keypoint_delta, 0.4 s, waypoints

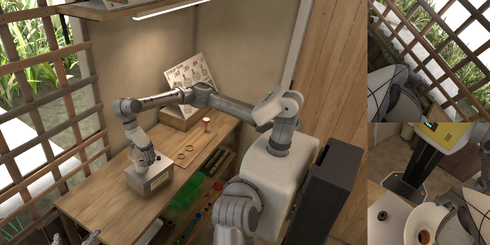R -167 743 849, -14 98 13, 74 19 -65, 92, tips 9 -11 131, 26 99 135, 6 94 135, -11 94 131. L -323 741 472, -8 21 97, 98 -16 12, 104, tips 9 10 133, 25 -112 135, 7 -113 135, -11 -113 131. Base. Camera 1728, 1 56 83, 100 -1 0

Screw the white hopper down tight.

R487502488615504533451496488t499507501i499492501m500498500r500499500 L500500500500500500500500500 B500500500
